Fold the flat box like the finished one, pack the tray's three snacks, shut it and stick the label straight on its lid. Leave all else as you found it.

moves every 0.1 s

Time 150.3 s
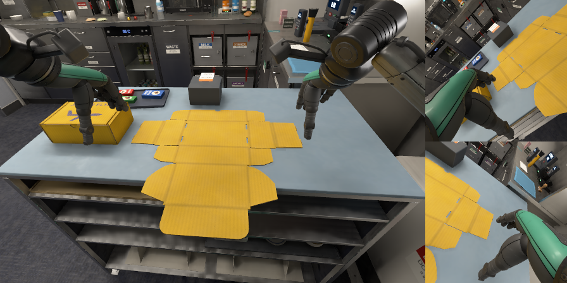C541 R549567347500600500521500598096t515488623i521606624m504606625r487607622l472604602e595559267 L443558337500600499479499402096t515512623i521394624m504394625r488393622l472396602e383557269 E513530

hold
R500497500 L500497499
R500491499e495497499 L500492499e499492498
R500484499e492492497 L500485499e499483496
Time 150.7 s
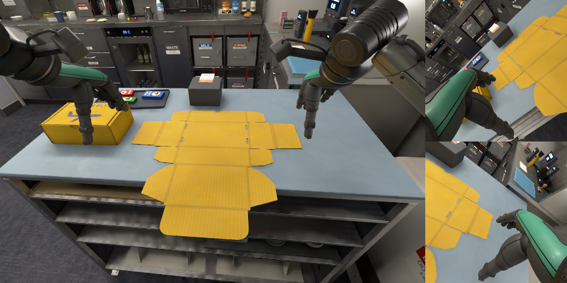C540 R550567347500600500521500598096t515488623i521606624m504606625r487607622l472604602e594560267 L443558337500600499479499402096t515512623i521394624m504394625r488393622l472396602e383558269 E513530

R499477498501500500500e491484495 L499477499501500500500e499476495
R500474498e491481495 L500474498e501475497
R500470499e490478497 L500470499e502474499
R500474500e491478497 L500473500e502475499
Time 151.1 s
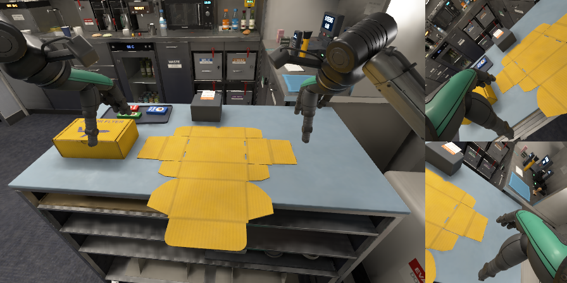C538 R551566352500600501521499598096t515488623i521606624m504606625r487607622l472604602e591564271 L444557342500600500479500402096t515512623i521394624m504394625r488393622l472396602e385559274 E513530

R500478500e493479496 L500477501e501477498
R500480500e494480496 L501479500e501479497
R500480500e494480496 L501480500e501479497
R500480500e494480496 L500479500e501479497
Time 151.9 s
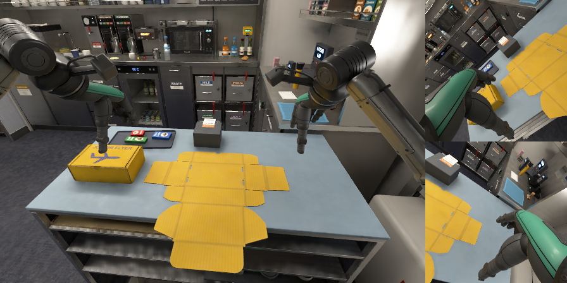C534 R552569359500600500521500598096t515488623i521606624m504606625r487607622l472604602e588567275 L446560349500600500478500402096t515512623i521394624m504394625r488393622l472396602e388561280 E513530

R500479500e494479497 L500479500e501478498
R500480500e493480497 L500479501e501479498
R500481500e493481497 L500480501e501478498
R501484500499500500500e493483497 L501484500e500479497
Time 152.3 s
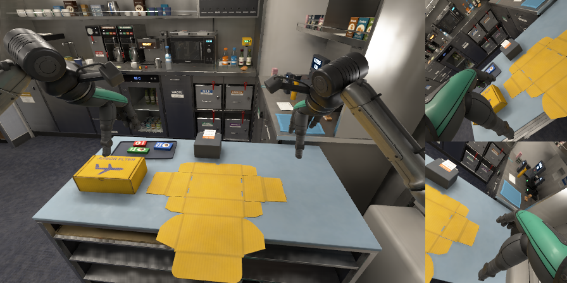C532 R553571362500600500521500598096t515488623i521606624m504606625r487607622l472604602e586569276 L446562352500600500479500402096t515512623i521394624m504394625r488393622l472396602e389562282 E513530

R500490500e493488497 L501490500e500484496
Re494496498
hold
hold
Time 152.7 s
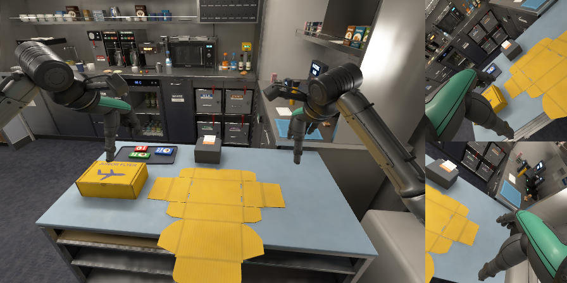C532 R553574363500600499521501598096t515488623i521606624m504606625r487607622l472604602e584570276 L447565353500600500478500402096t515512623i521394624m504394625r488393622l472396602e389562282 E513530

hold
hold
R500498500
hold
Ri501500500r500492501l500499501
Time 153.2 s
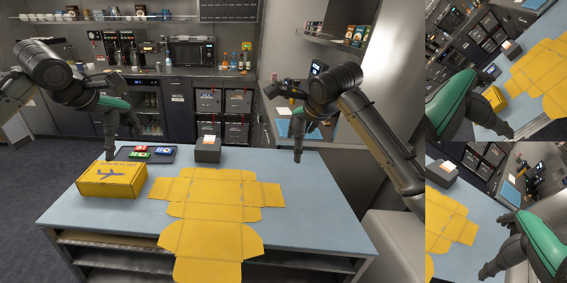C532 R553574363500600500521500598096t515488623i521606624m504606625r487607622l472604602e584570277 L447564353500600500478500402096t515512623i521394624m504394625r488393622l472396602e389562282 E513530

Ri502500500m501500500r500462496l502480507
Rm502500500r502437471l505448499
Ri502500500m502500500r502445450l507437472
Rr502471451l505457452
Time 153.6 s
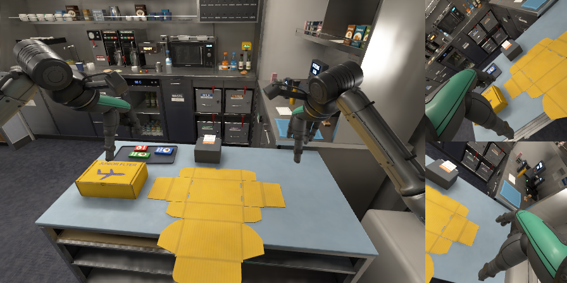C532 R553574363500600500521500598096t515488623i523605624m506606625r489545596l476554602e584570276 L447564353500600500478500402096t515512623i521394624m504394625r488393622l472396602e389562281 E513530

Rr501494471
Rl500500480
Rr501501497
Lt500501500i500498500
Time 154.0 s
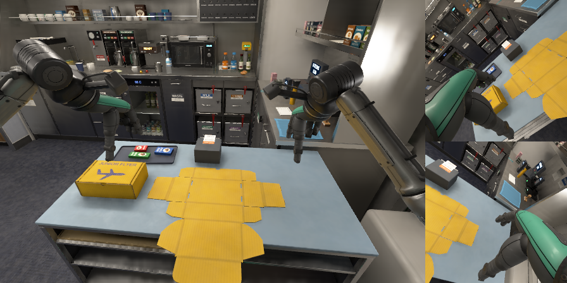C532 R553574363500600500521500598096t515488623i524605624m506606625r490539567l478539561e584570277 L447564353500600500478500402096t515512623i521394624m504394625r488393622l472396602e389562282 E513530

Rr500501499 Lt500507497i500492496m500495498r500498499
Lt498514492i500486492m500487492r500491495l499495497
Lt500520488i500480487m500484489r500488492l499491494
Lt501518487i500481485m500484488r500480485l498484486
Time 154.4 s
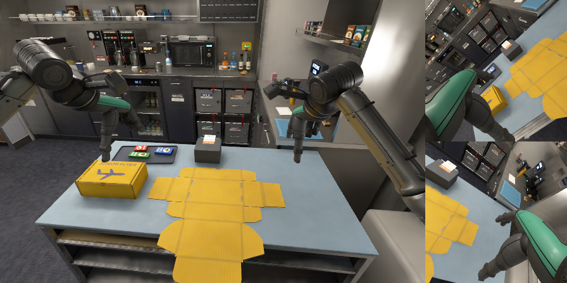C532 R553574363500600500521500598096t515488623i524605624m506606625r490541566l478539560e584570277 L447564353500600500478500402096t514525617i521383619m504383619r487386617l471392600e389562282 E513530

Lt500511490i500488489m500491492l498484485
Lt500505494i500494493m500491493r500490492
Lm500495496r500495496
Ll500497496
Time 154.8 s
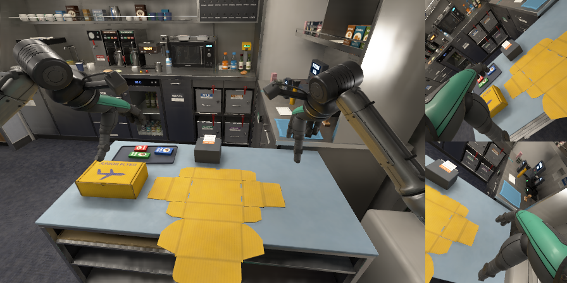C532 R553574363500600500521500598096t515488623i524605624m506606625r490541566l478539560e584570277 L447564353500600500478500402096t515536607i521371607m504371609r487371605l469376585e389562282 E513530

R494504497500497499500t500505501i500492501m500494500 L504504501499502500500t500495505i500507506m500507506r500505505l502507507
R484512492500492498500t500511501i500486501m500489500 L511513504498506501500t500489509i500512510m500512510r500512510l503511511
R470523486500485496500t500511501i500486501m500488500 L522525507498512502500t500488509m500512509r500512510l502512511
R457533481500478494500t500513500i500489500m500488500 L531536510497517503500t500490507i500512509m500512509r500513509l500511508
